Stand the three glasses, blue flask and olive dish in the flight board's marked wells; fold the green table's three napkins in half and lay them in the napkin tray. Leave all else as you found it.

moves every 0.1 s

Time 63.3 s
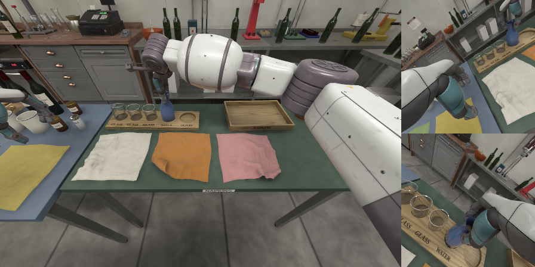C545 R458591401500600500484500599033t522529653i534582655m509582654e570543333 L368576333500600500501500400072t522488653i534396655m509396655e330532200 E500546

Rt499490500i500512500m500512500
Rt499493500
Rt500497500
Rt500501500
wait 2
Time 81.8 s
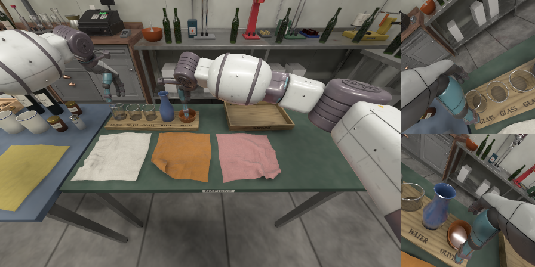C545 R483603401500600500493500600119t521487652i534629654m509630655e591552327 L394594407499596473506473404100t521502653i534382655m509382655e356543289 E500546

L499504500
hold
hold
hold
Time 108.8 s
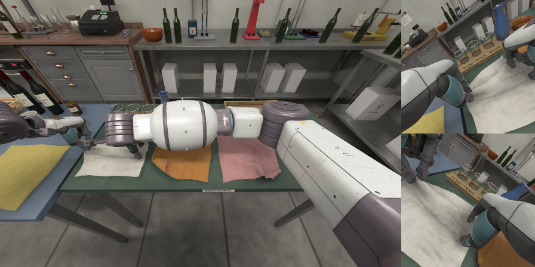C545 R435622347496600499479500598027t522524654i522587655m508554593e559569330 L387608343503600501500501400000t523453654i526435655m509444579e329536218 E500546

R500503500500492500500i501494500
R500504499500492500500i501493500
R500504499499493500500i501492500
R500504499499493499500i501492499
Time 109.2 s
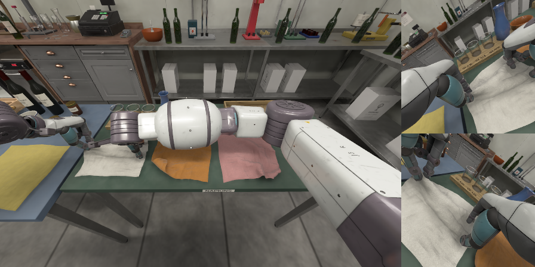C545 R435621348496600500469499595025t522524654i522584656m508554593e562568330 L387608343503600501500501400000t523453654i526435655m509444579e329536218 E500546

R500504499499492499500i501490499
R500504499500492500500
R500504499500493500500i501491499
R500503498500493500500i501490499
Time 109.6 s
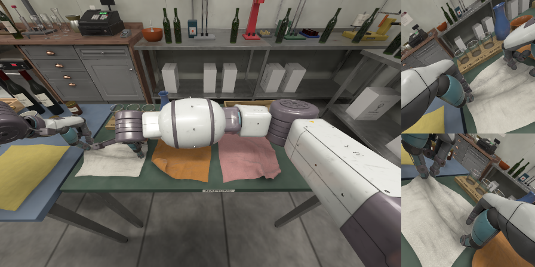C545 R435622348497600501460498591021t522525654i523577656m508554593e564567330 L387608343503600501500501400000t523453654i526435655m509444579e329536218 E500546

R500503499499492500500i501492499
R500503500499492500500i501493500
R501504501500493500500i501494500
R501504500500493500500i501494500
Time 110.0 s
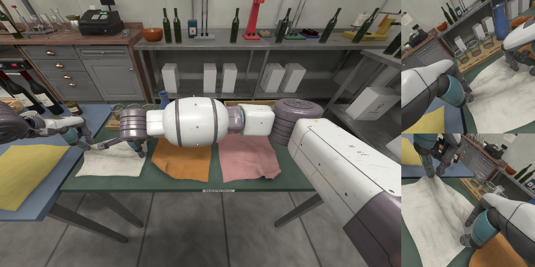C545 R435622348496600500451498587018t523524654i524570656m508554593e567567330 L387608343503600501500501400000t523453654i526435655m509444579e329536218 E500546

R501504500500494500500i501492499
Ri501491498
Rt499505500i501496499
Rt499509499i501496499m500500498
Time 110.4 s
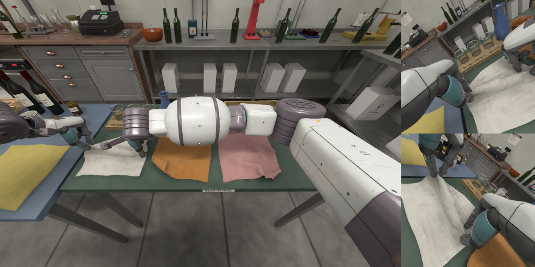C545 R435622348497600500447498585012t523526654i525562654m508554593e568566330 L387608343503600501500501400000t523453654i526435655m509444579e329536218 E500546

Rt499515498i501492497m500499496
Rt500517497i502490496
Rt500515498i502491497m500500496
R500503500500500500500m500500496
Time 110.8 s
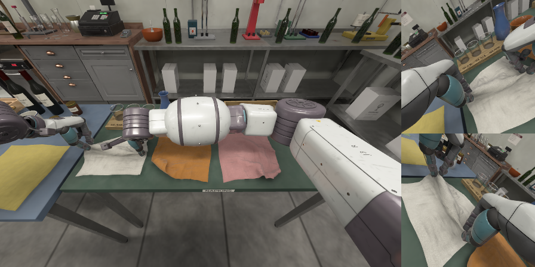C545 R435622348497600499447499585000t522536653i527555652m508554588e568566330 L387608343503600501500501400000t523453654i526435655m509444579e329536218 E500546

Rm500500496
Rt500510498m500500496
Rm500500496
Rt500510498m500500496
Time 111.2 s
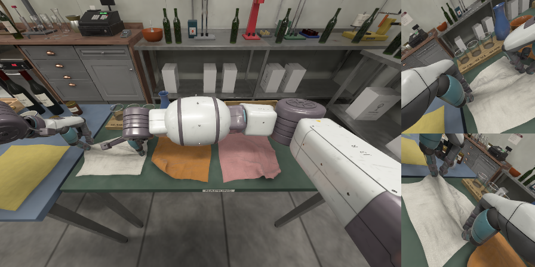C545 R435622347497600499447499585000t522537653i528555652m508554583e568566330 L387608343503600501500501400000t523453654i526435655m509444579e329536218 E500546

Ri500495498m501500496
R500501501500501500500t500512497i500494497m500501497
R500495501500502500500
R499488501501505500500i501493497m500502499
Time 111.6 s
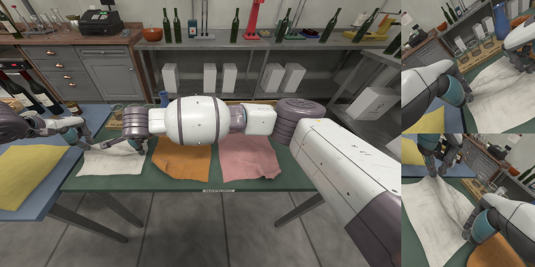C545 R436621347497600499449499586000t522539653i526556652m509555579e568566329 L387608343503600501500501400000t523453654i526435655m509444579e329536217 E500546

R499485500501510500500
R499487499500514500500
R499489499500517500500e484497502
R499489500500518500500e482494503
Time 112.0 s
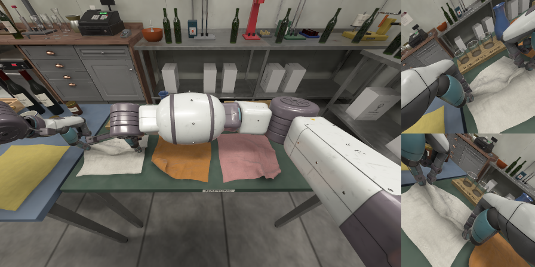C545 R435616347496600500464499593000t521539653i526556652m509556579e563565330 L387608343503600501500501400000t523453654i526435655m509444579e329536218 E500546

R499488500500518500500
R499488500499518499500
R499488500500517499500
R499490500500514499500
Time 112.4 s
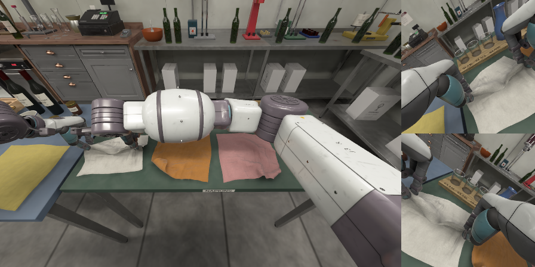C545 R435610347496600500491499600000t521539653i526556652m509556579e556564331 L387608343503600501500501400000t523453654i526435655m509444579e329536217 E500546

R499493500500510500500
R500496500500507500500
hold
R500499500500501499500
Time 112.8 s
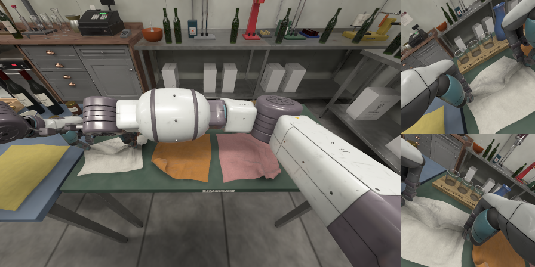C545 R435609347496600501500499600000t521539653i526556652m509556579e553565331 L387608343503600501500501400000t523453654i526435655m509444579e329536217 E500546

hold
hold
hold
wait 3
R499490499 L500490500
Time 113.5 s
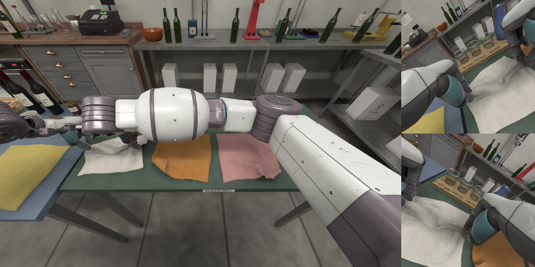C545 R435609347496600500500500600000t521539653i526556652m509556579e552564331 L387608343503600501500501400000t523453654i526435655m509444579e329536217 E500546

R500478499e499487503 L500478500
R501463500e500475505 L501463500
R506454501e506455508 L505455501
R517453504e517451507 L517453505
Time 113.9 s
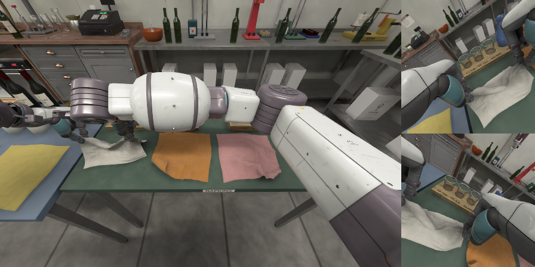C545 R436596347496600501499499600000t521539653i526556652m509556579e553554333 L388595343503600501500501400000t523453654i526435655m509444579e329535216 E500546

R531459508e531450504 L532460508
R544475511e546466500 L546475512499500500500
R553487514e555483496 L553489514
R556498514e558498493 L556498514
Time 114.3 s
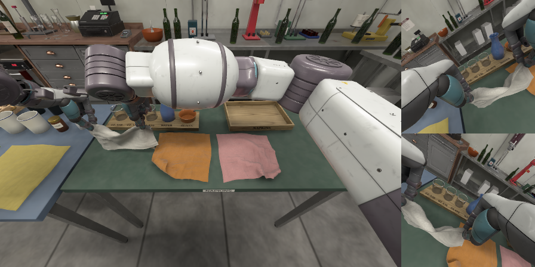C545 R452584351496600501499499600000t521539653i526556652m509556579e569540334 L404584348504600501500501400000t523453654i526435655m509444579e330538231 E500546

R556499514e558500489 L556499514500499500500e512513556
R555500513e557501486 L556500513e515511557
R555498513500499500500e557500483 L555498514
R556500513e557502480 L556500513
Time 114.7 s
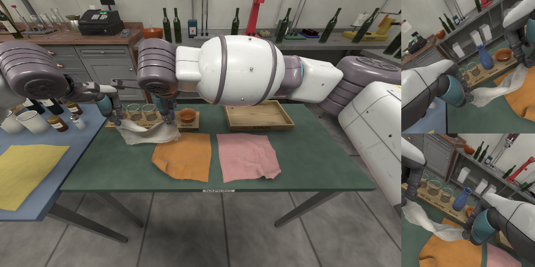C545 R474583357496600501499499600000t521539653i526556652m509556579e593540328 L427583353504600501501501400000t523453654i526435655m509444579e336543254 E500546

R556500513e554501478 L556500514
R556500513e553501475 L556500514
R555500513e548509474 L556500514
R555498513 L556499514
